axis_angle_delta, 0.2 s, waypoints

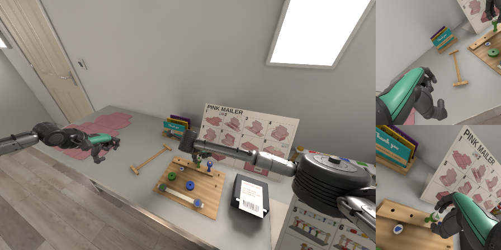R 528 27 86, 0 0 -100, 88 -47 0, 33, tips 15 23 124, 23 71 125, 6 71 125, -10 40 66, -21 39 59. L 437 400 153, 1 0 -100, -97 22 0, 28, tips 16 -17 107, 16 -77 108, 6 -44 74, -10 -41 66, -21 -39 60. Base. Head 9 31. Camera 120 14 571, 80 13 -58, 15 -99 -1

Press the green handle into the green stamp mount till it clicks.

right position: 0.0 0.0 0.0; rotation: 0.77 -0.63 -0.13 0.1; gripper: 3.3; thumb: 0.0 0.0 0.0; index: 0.0 0.0 0.0; middle: 0.0 0.0 0.0; ring: 0.0 0.0 -0.1; little: 0.0 0.0 -0.1
left position: 0.0 0.0 0.0; gripper: 2.8; thumb: 0.0 0.1 0.0; middle: -0.1 0.0 0.0; little: 0.0 0.0 0.0
base: 0.0 0.0 0.0
head: -0.1 0.0
